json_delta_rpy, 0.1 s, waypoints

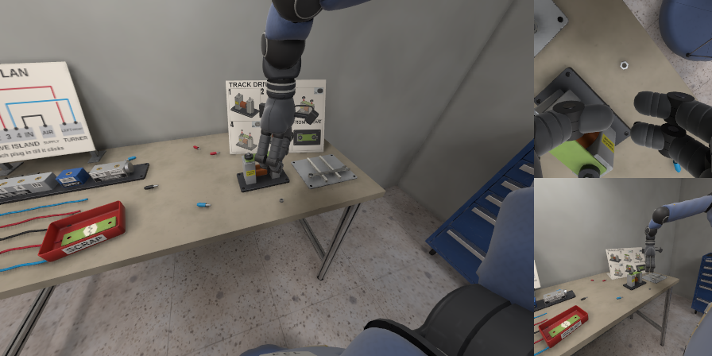R 522 -151 146, 1 0 -100, -76 65 0, 16, tips 0 -20 159, 15 19 160, -15 18 160. Base. Head -14 40. Camera 137 -26 432, 74 -18 -64, -24 -97 0

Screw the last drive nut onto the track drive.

{"arm": {"position": {"x": -13.6, "y": -7.2, "z": -38.5}, "rotation": {"roll": -0.3, "pitch": 0.3, "yaw": 35.5}, "grip": 0.11, "thumb": {"thumb_x": 0.0, "thumb_y": -0.4, "thumb_z": -0.1}, "index": {"index_x": 0.0, "index_y": 0.5, "index_z": 0.0}, "middle": {"middle_x": 0.0, "middle_y": 0.0, "middle_z": -0.2}}, "base": {"forward": 0.1, "left": 0.1, "turn_left": 0.0}, "head": {"pan": 0.6, "tilt": 0.0}}
